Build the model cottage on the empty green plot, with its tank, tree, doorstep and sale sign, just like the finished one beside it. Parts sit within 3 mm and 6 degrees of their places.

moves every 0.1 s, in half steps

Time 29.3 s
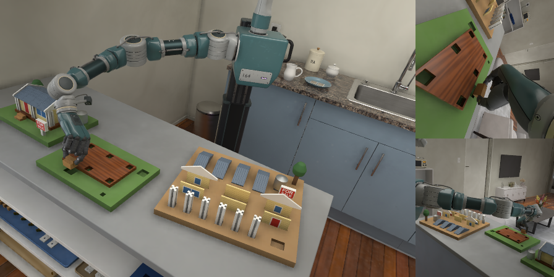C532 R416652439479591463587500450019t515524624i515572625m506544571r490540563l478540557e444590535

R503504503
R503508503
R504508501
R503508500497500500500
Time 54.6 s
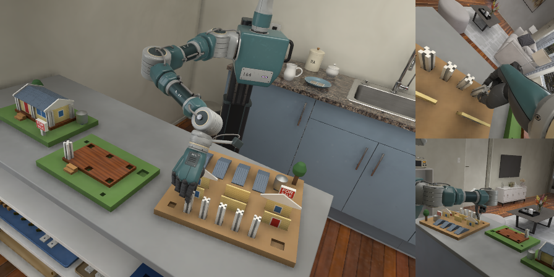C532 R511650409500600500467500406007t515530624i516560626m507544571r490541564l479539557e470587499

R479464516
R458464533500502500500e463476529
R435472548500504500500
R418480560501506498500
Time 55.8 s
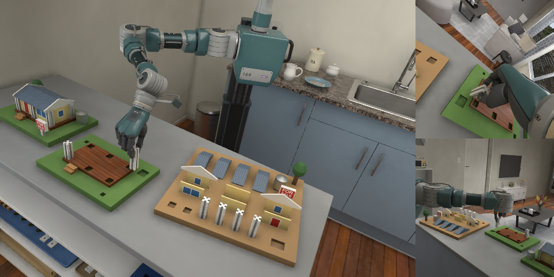C532 R462640442500600500457500410007t515530624i516560626m507544571r490541563l479539557e442581542

R407492566502506501500
R407494566500506500500
R409494568500506500500
R409494568500506500500
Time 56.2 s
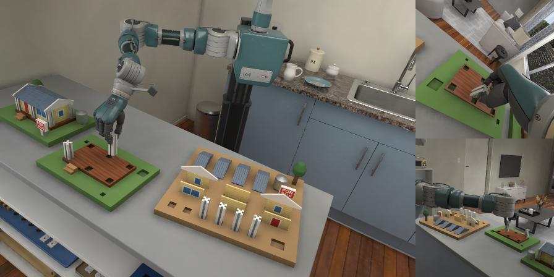C532 R441639455500600500453500411007t515530624i516560626m507544571r490541563l479539557e439580559

R407496566500506500500
R417500561500506500500
R434504549
R458508533500502500500e500504523
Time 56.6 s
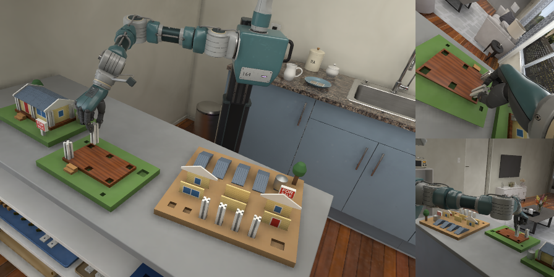C532 R424639467500600500450500413007t515530624i516560626m507544571r490541563l479539557e439579571

R480512518e499506507
R495512506e498504499
R502508501e498500496
Re498500496
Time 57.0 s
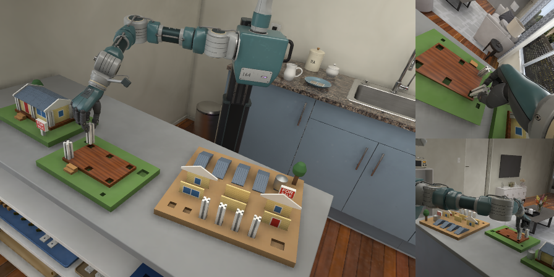C532 R420642469500600500450500414007t515530624i516560626m507544571r490541563l479539557e439580573

R504502501
hold
hold
hold
Rt501503500i500495499m500500499
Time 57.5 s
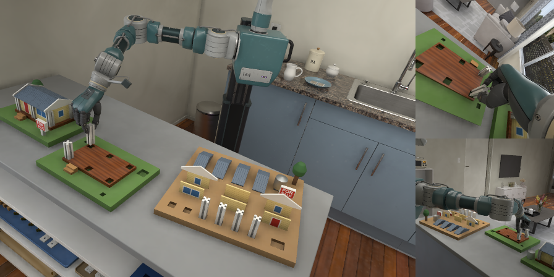C532 R421642469500600500450500414007t515530624i516560626m507544571r490541563l479539557e439580573

hold
hold
hold
hold
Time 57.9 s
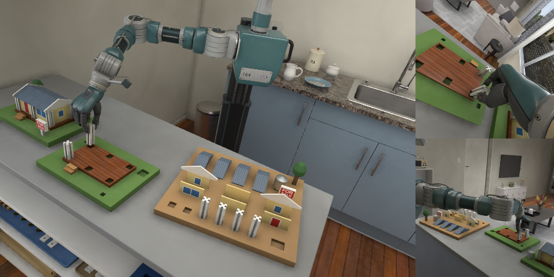C532 R421642469500600500450500414007t516530625i516559626m507544570r490541563l479539557e439580573

R500502503500502500500
R500506503501502498500
R502508501501502498500
R502508501501502498500
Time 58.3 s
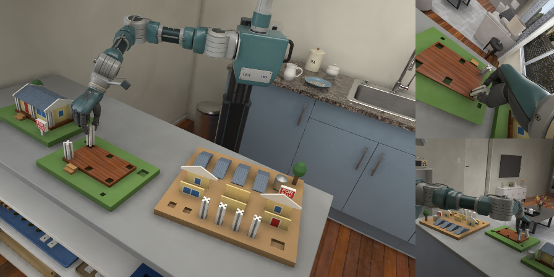C532 R420644469501600501449501414007t516530625i516559626m507544570r490541563l479539557e439580572

R502510501
R502510501
R503510503
R503510503
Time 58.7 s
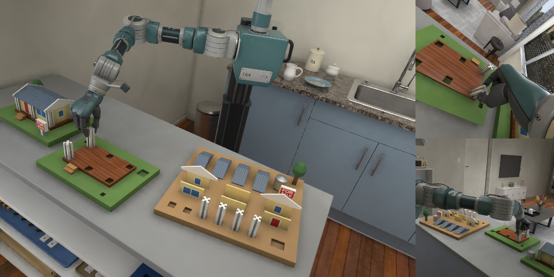C532 R420646469502600501448502414007t516530625i516559626m507544570r490541563l479539557e439580571

R503510503
R502510501
R503508503
R503506503
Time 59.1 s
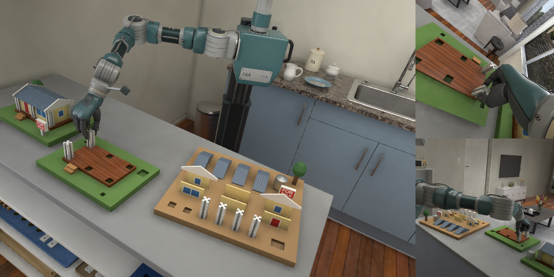C532 R420648469502600501448502414007t516530625i516559626m507544570r490541563l479539557e439580571

hold
hold
hold
R502500501t500502499i500498499
R502502501t499500500i500499500
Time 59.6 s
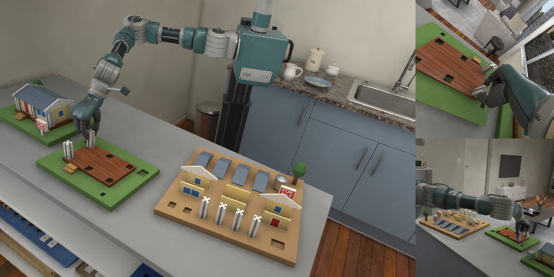C532 R420649469502600501448502414007t516529625i516559626m507544570r490541563l479539557e438580570

R503502503t500499500i500501500
Rt500498500i500502500
Rt501498500i500503500
Rt500497500i499503500
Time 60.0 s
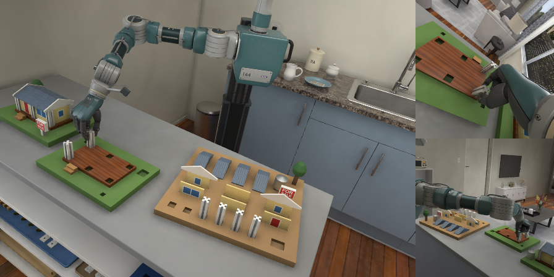C532 R420649469502600501448502414010t516527625i516561626m507544570r490541563l479539557e438580570

Rt500493500i499509500m500500502r500500501l500500501
Rt500495500r500500502l500500502
Rt500498499m499500502
Rm499500502r500500502l500500502
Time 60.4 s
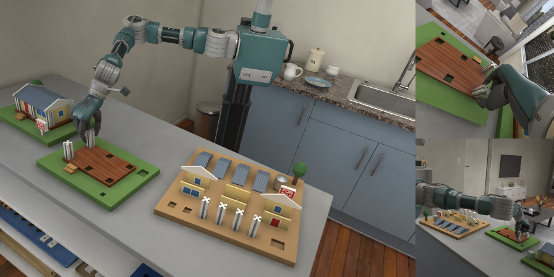C532 R420649469502600501448502414020t516522625i515570626m506544572r490541565l478539558e438580570

R502490501r500499501
R502478501t499501500m500500502r500499501
R511464496m500500501
R524454489
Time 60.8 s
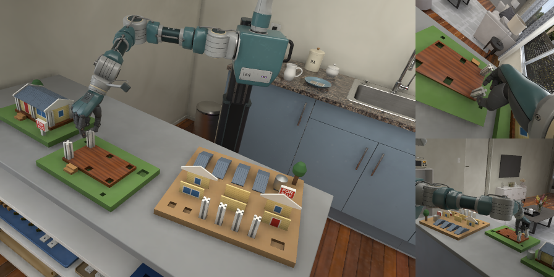C532 R421644468502600501448502414019t515523624i515570626m506543574r490540566l478539559e439580571

R548458472500498500500
R575470455500496500500
R592482444499494502500
R598490440499494502500
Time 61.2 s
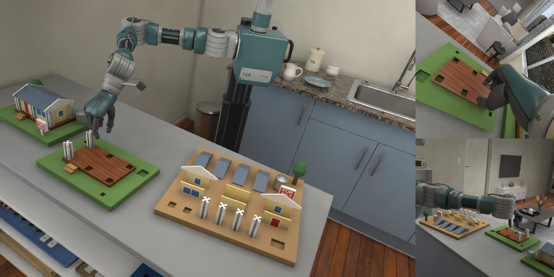C532 R434639460501600501450501413019t515523624i515570626m506543574r490540566l478539560e438580564

R599494439500494500500
R599496439500494500500e506502420
R599498439500494500500e510500418
R599498439500494500500e516498417
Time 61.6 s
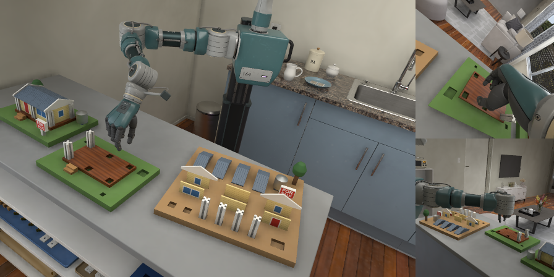C532 R458638445501600501455501411019t515523624i515570626m506543574r490540566l478539560e440581548

R599498441500494500500
R598496440499494502500
R598496440499494502500
R598498440500494500500
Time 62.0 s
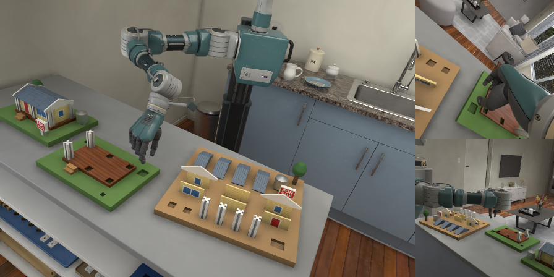C532 R478638432500600501459501409019t515523624i515570626m506543574r490540566l478539560e446581529

R599498441500494500500e545500416
R600496440497494500500e551496415
R599496439497494500500
R598498440
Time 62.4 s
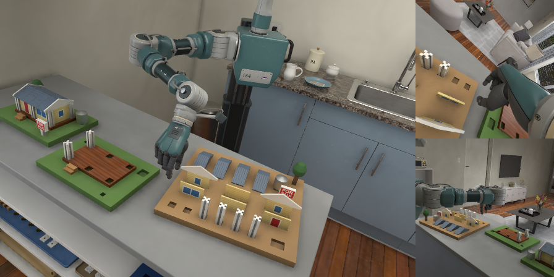C532 R499638419500600500463501407019t515523624i515570626m506543574r490540566l478539560e457581511

R598498440500496500500
R598502443499494502500
R586504449499494502500
R570506459497496500500e559506455
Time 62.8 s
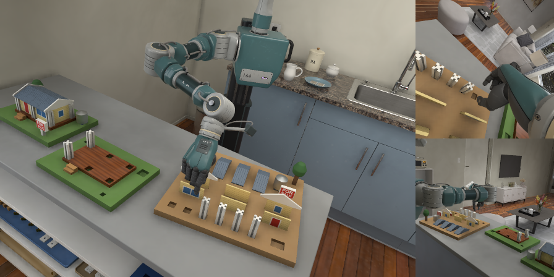C532 R518639407500600501466501406019t515523624i515570626m506543574r490540566l478539560e473583497

R544510474e541504472
R520514491498498499500
R506514499500498500500
R503510503
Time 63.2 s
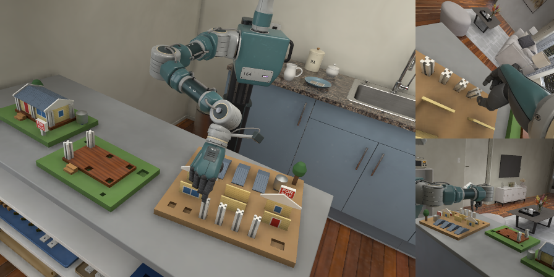C532 R522641404500600500467500406019t515523624i515570626m506543574r490540566l478539560e478583493

R503504503
hold
hold
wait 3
R503500503
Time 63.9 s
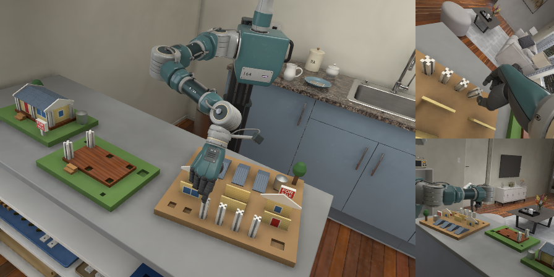C532 R522642405500600500467500406019t515523624i515570626m506543574r490540566l478539560e478584493

R503504503
R503520503
R502534501
R500536503
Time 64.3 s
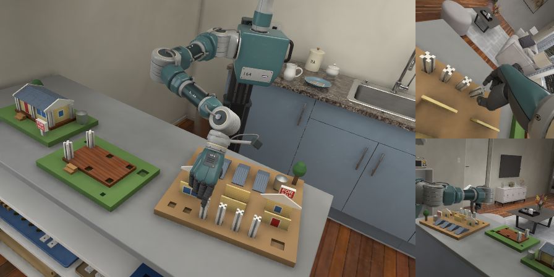C532 R523647404500600500467500406019t515523624i515570626m506543574r490540566l478539560e479586493

R500530503t500503500i500495499
R500518503t500505500i500493499
R503508503i500494500
R503502503t500504500i500496500
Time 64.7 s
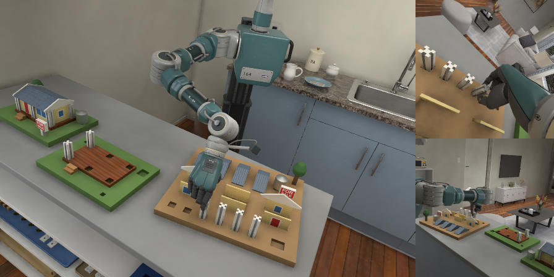C532 R522651404500600500467500406011t515528624i515564626m506543574r490540566l478539560e479588493

Rt500504500i500495500
Rt500504500i501495500
Rt500504500i501495500
Rt500503499i500497499
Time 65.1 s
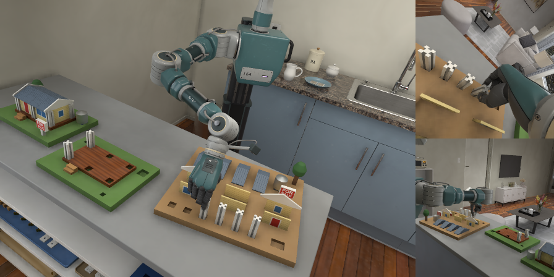C532 R522651404500600500467500406007t515531625i516561626m506543574r490540566l478539560e479588493

Rm500500498r500500498l501500498
Rm500500497
Rr500501498
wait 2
R502486501
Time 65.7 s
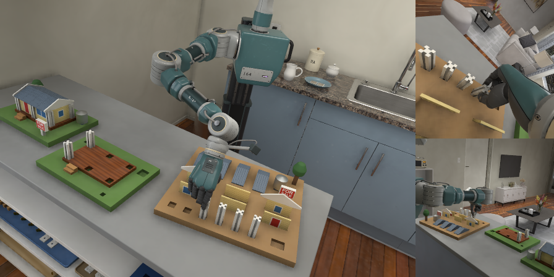C532 R522651405500600500467500406007t515530624i515561625m506544571r490541564l479539558e479588493

R497472503
R477464512497502500500e478480511
R451466522499504502500
R425470532500504500500
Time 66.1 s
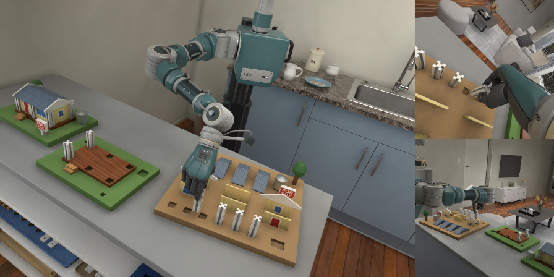C532 R515644407499600499466499406007t515530624i515561625m506544571r490541564l479539558e474585496

R407478538501506498500
R396486542501506498500
R396490542500506500500e438492563
R396490542500506500500m500500499r500500499l500500499e445486561
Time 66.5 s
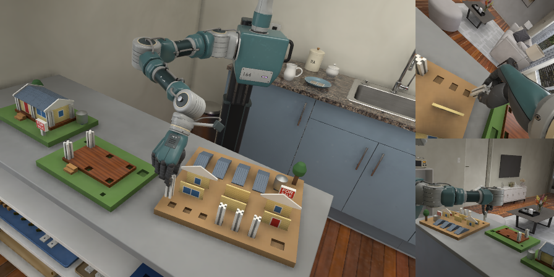C532 R493641415500600499461500408007t515530624i515561625m506544571r490541564l479539558e460583508

R396490542502506501500
R395492544502506501500
R395494544502506501500
R395492544500506500500
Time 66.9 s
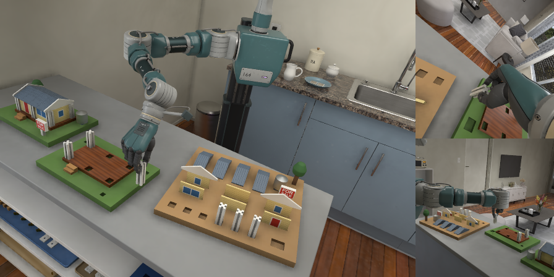C532 R470640424500600500457500410007t515530624i515561625m506544571r491541563l479539557e450582522

R395492541500506500500
R393492542500506500500
R395494544500506500500e477492551
R395496544500508500500
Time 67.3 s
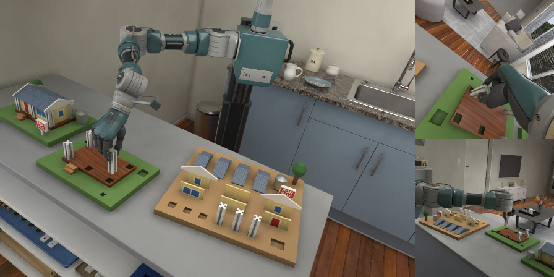C532 R447639432500600500453501412007t515530624i515561625m506544571r491541563l479539557e444581535

R399496542500508500500
R415500534
R437504526500502500500
R466510516500502503500
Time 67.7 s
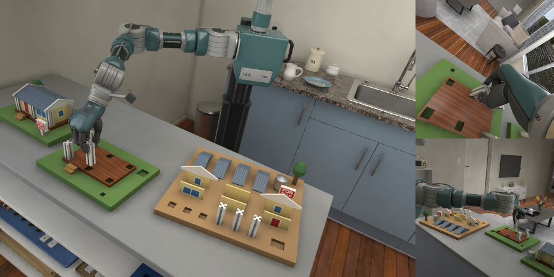C532 R430639438501600500450501413007t515530624i515561625m506544571r491541563l479539557e441581542

R488512508
R500512503
R500508503
hold
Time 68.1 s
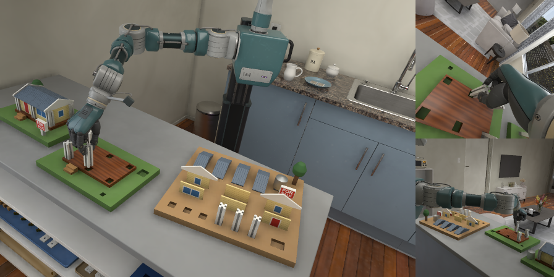C532 R429642439500600501450500413007t515530624i515561625m506544571r491541563l479539557e441582543

hold
hold
Rt501502499
hold
hold
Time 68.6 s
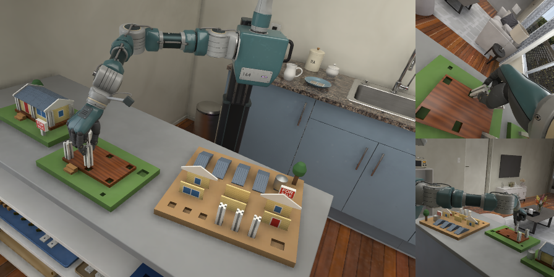C532 R429642439500600501450500413007t515530624i515561625m506544571r491541563l479539557e441582543

hold
hold
R503500503
R502504501500502497500
R502510501
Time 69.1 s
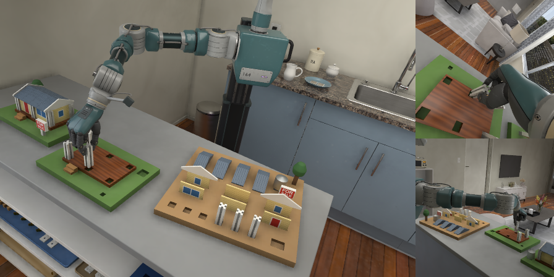C532 R429642439500600500450501414007t515530624i515560625m506544571r491541563l479539557e441582543

R502510501500502500500
R502510501
R502510501500502500500
R503510503
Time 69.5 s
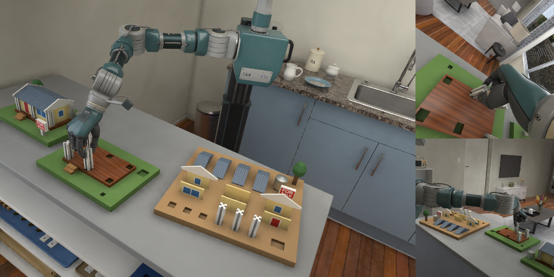C532 R429645438501600501449501414007t515530624i515560625m506544571r491541563l479539557e442582542

R503510503
R503510503
R503510503
R503508503
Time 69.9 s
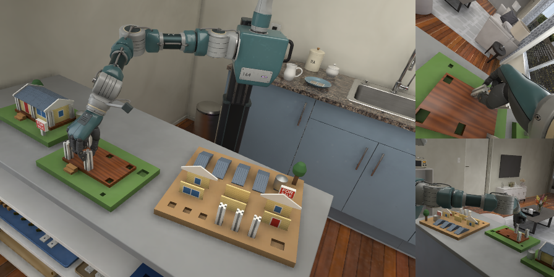C532 R429648438501600500448501414007t515530624i515560625m506544571r491541563l479539557e442583541

R503506503
R503504503
hold
hold
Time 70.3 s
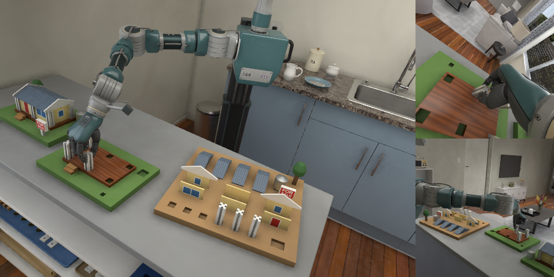C532 R429649438501600501448501414007t515530624i515560625m506544571r491541563l479539557e442583541

hold
R502500501t500501500i500499500
Rt500501500i500499500
R503500503t500499500i500501500
Rt500498500i500502500
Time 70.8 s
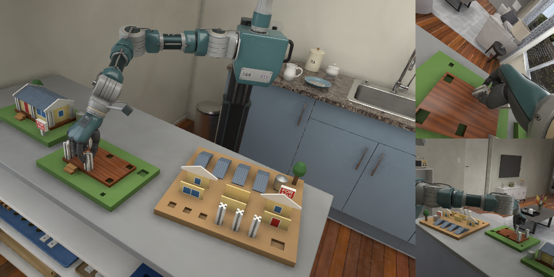C532 R429649438501600501448501414008t515530624i515561626m506544571r491541563l479539557e442583541

Rt500497500i500503500
Rt500497500i499504500
Rt500495500i499508500m500500502r500500502l500500501
Rt500497500l500500502
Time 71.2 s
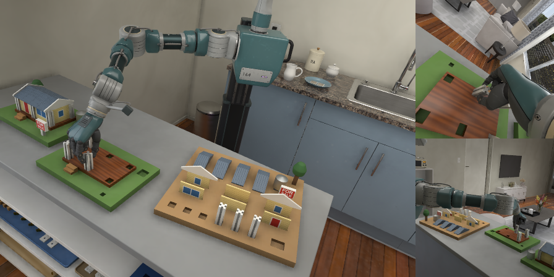C532 R429649438501600501448501414014t515526624i515566626m506544571r491541563l479539557e442583541

Rm500500502
Rm500500502r499500502l500500502
hold
R503494503r500500501
R503480503
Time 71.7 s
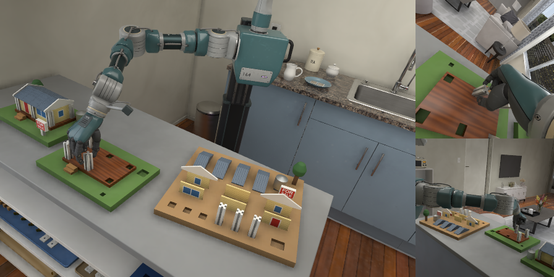C532 R429649438501600501448501414018t515524624i515570626m506544574r490540566l479539560e442583541

R504462501
R523454493500498503500
R551454485502496504500
R580464472502496504500
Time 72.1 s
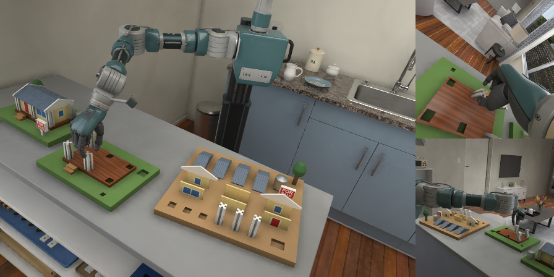C532 R433641437499600501449500414018t515524624i515570626m506544574r490541566l479539560e442582541

R600480465503496505500e513490452
R610490460505494507500
R611494462504494508500
R611498462502494507500
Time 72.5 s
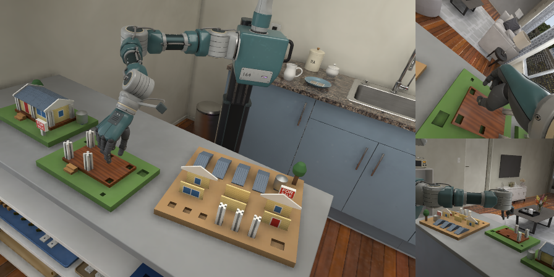C532 R455638429495600503453501412018t515524624i515570626m506544574r490541566l479539560e446581529

R610498463503494505500
R611496462503494505500
R611498462502494507500e546494427
R611498462502494507500
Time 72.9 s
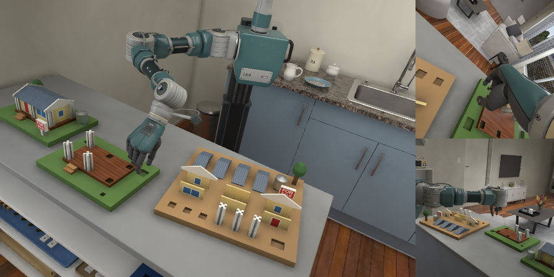C532 R475638421491599505456500410018t515524624i515570626m506544574r490541566l479539560e455581514

R611496462502494507500
R610498463503494505500
R610498463502494507500
R610498463502494507500e579496435
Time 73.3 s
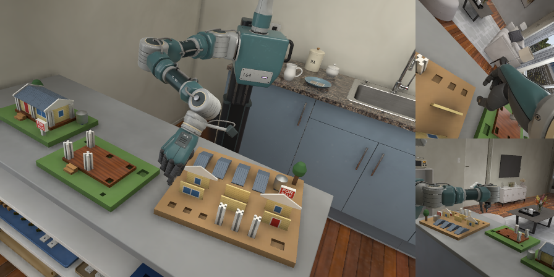C532 R501638412485599507460500408018t515524624i515570626m506544574r490541566l479539560e469581499

R611498462502494507500
R611498462502494507500
R610504463502494507500
R595506469501494506500
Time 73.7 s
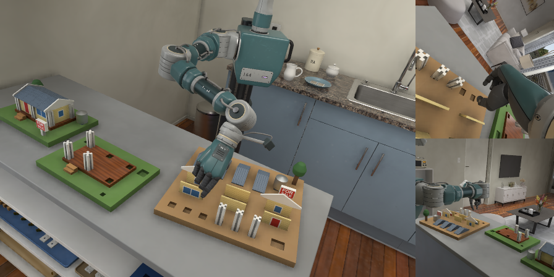C532 R521638405480598508464501407018t515524624i515570626m506544574r490541566l479539560e489581487

R573506477499494504500
R541510487
R518514497e526504490
R504514501500500500500
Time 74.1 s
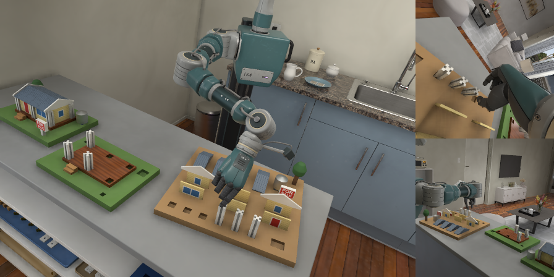C532 R535640400478597508467500406018t515524624i515570626m506544574r490541566l479539560e499583483

R503508503
R503506503
hold
hold
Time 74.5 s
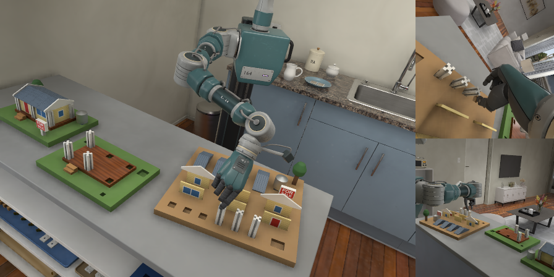C532 R535642400478597508467500406018t515524624i515570626m506544574r490541566l479539560e500583483

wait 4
R503504503
R503518503
R502534504
R500536503499498502500
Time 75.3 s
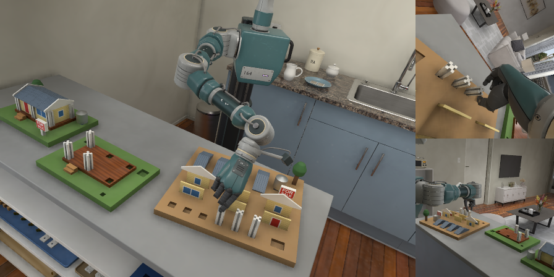C532 R535645400478597508467500406018t515524624i515570626m506544574r490541566l479539560e500585483

R502528501t500502501i500496500
R503518503t500504501i500494500
R503510503t500505500i500494500
Rt500506500i501494500
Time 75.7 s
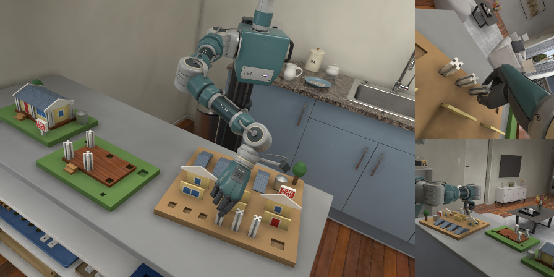C532 R535651400477597507468499405012t515527625i515565626m506544574r490541566l479539560e501587484

R500500503t500506500i501494500
Ri501494500
Rt500501499i500498499
R503496503t500503499i500496499m500500499r500500499l500500499
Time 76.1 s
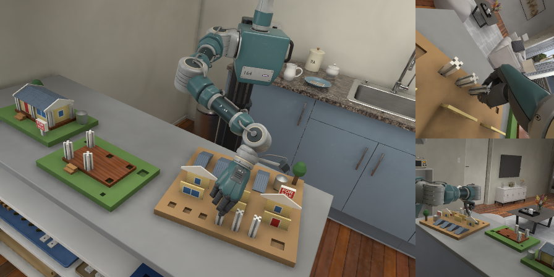C532 R535651400477597507468499405007t515531625i516561626m506544574r490541566l479539560e501588484

R503488503m500500498r500500498l500500498
R499476504m500500497r500500497
R481466513500502500500l501500498
R462464528
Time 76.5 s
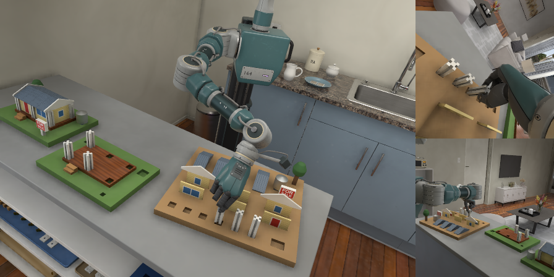C532 R534648400477597507467499405007t515531625i515560626m506544572r490541563l478539558e498586484

R436470544500504500500e431480524
R417478554500506500500e417482536
R408486559503506500500e411488546
R407492564503506500500e414494551
